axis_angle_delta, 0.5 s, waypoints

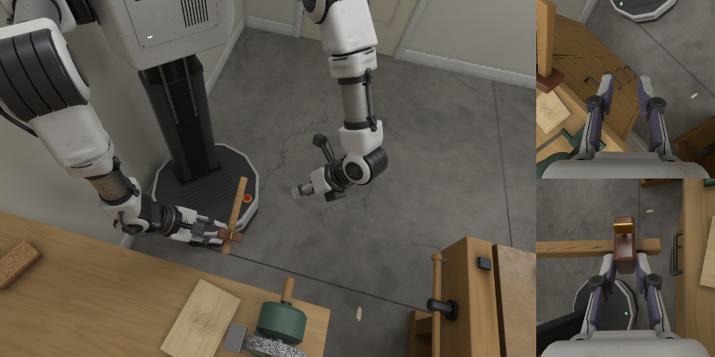R 551 -118 108, 27 65 -71, 72 -63 -30, 24. L 573 116 152, -36 -28 -89, 10 94 -33, 30. Camera 843 -176 866, -42 28 -86, 49 87 4

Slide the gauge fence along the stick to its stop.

right position: -1.7 -12.3 1.0; rotation: 0.04 0.02 -1.00 43.8; gripper: 0.0
left position: 0.0 -0.1 0.0; rotation: 0.81 0.46 -0.37 0.4
